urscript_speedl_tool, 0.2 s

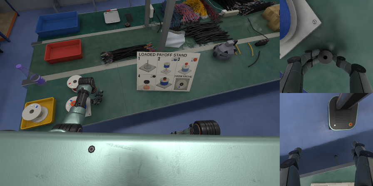R 253 699 78, 0 100 0, -100 0 2, 126, tips 0 -75 146, 12 74 147, -12 74 147. L -308 820 360, 0 100 0, 45 0 89, 29, tips 0 22 144, 12 -24 146, -12 -24 146. Base. Camera 842, 0 89 45, 100 0 0

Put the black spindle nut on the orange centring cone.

speedl(in_tool([0.000, 0.000, 0.000, 0.00, 0.00, 0.00]), a=5) # right
rq_move(0) # right
set_thumb([0.000, 0.000, 0.000]) # right
set_index([0.000, 0.000, 0.000]) # right
set_middle([0.000, 0.000, 0.000]) # right
speedl(in_tool([0.029, -0.036, -0.160, 0.00, 0.00, -0.04]), a=5) # left
rq_move(226) # left
set_thumb([0.000, 0.000, 0.000]) # left
set_index([0.000, 0.005, 0.000]) # left
set_middle([0.000, 0.006, -0.001]) # left
set_base([0.000, 0.000, 0.00])
